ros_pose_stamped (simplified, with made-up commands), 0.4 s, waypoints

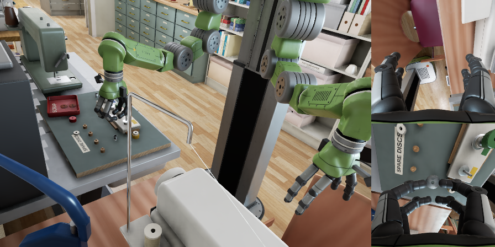R 541 -117 109, 2 0 -100, -96 -28 -2, 21, tips 18 -18 131, 18 18 132, -18 11 129, -18 -11 129. L 332 527 181, 0 0 -100, 96 -28 0, 126, tips 18 74 147, 18 -74 147, -18 -74 147, -18 74 147. Base. Camera 904 660 625, -58 -63 -52, -78 61 12
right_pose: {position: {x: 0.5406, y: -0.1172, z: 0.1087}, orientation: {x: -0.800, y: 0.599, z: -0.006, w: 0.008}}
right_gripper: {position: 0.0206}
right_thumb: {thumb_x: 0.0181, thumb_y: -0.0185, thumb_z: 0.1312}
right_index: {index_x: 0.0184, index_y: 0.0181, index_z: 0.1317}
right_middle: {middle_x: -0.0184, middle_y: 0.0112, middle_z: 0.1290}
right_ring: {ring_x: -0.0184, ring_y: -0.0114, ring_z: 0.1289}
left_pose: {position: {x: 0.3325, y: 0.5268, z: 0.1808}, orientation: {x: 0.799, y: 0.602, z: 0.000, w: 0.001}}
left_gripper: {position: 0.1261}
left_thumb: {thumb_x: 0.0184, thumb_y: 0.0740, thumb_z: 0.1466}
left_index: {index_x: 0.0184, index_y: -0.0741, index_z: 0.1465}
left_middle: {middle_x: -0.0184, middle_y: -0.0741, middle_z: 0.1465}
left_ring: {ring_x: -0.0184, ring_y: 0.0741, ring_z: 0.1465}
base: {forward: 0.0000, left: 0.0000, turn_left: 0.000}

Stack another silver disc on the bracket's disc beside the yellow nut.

right_pose: {position: {x: 0.4823, y: -0.1380, z: 0.1052}, orientation: {x: -0.725, y: 0.689, z: -0.002, w: 0.001}}
right_gripper: {position: 0.0060}
right_thumb: {thumb_x: 0.0181, thumb_y: -0.0110, thumb_z: 0.1275}
right_index: {index_x: 0.0184, index_y: 0.0066, index_z: 0.1263}
right_middle: {middle_x: -0.0184, middle_y: 0.0061, middle_z: 0.1266}
right_ring: {ring_x: -0.0184, ring_y: -0.0063, ring_z: 0.1268}
left_pose: {position: {x: 0.3326, y: 0.5268, z: 0.1808}, orientation: {x: 0.799, y: 0.602, z: 0.000, w: 0.000}}
base: {forward: 0.0002, left: 0.0000, turn_left: 0.000}
